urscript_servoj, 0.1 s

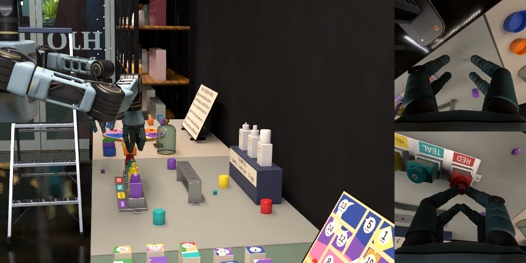R joints 71 -3 -80 78 -114 93 153, 433 108 120, 7 4 -100, -26 96 2, 7, tips 19 -9 130, 19 14 131, -19 5 130, -19 -5 130. L joints 116 93 -122 135 -96 86 99, 330 329 150, 0 0 -100, 55 83 0, 36, tips 19 26 131, 19 -26 131, -19 -26 131, -19 26 131. Torso joints 797. Base. Camera 314 -1676 523, 18 97 -19, 98 -18 2
servoj([1.2360, -0.0501, -1.4029, 1.3641, -1.9967, 1.6197, 2.6656]) # right
rq_move(240) # right
set_thumb([0.019, -0.009, 0.130]) # right
set_index([0.019, 0.014, 0.131]) # right
set_middle([-0.019, 0.005, 0.130]) # right
set_ring([-0.019, -0.005, 0.130]) # right
servoj([2.0163, 1.6255, -2.1360, 2.3590, -1.6755, 1.5013, 1.7279]) # left
rq_move(174) # left
set_thumb([0.019, 0.026, 0.131]) # left
set_index([0.019, -0.026, 0.131]) # left
set_middle([-0.019, -0.026, 0.131]) # left
set_ring([-0.019, 0.026, 0.131]) # left
set_torso([0.797])
set_base([0.000, 0.000, 0.0000])

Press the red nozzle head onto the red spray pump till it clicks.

servoj([1.2250, -0.0513, -1.4129, 1.3534, -2.0054, 1.6041, 2.6607]) # right
rq_move(255) # right
set_thumb([0.019, 0.014, 0.116]) # right
set_index([0.019, -0.024, 0.105]) # right
set_middle([-0.019, -0.028, 0.104]) # right
set_ring([-0.019, 0.028, 0.104]) # right
servoj([2.0159, 1.6224, -2.1365, 2.3560, -1.6744, 1.5000, 1.7276]) # left
set_middle([-0.019, -0.026, 0.130]) # left
set_base([0.000, 0.000, 0.0003])
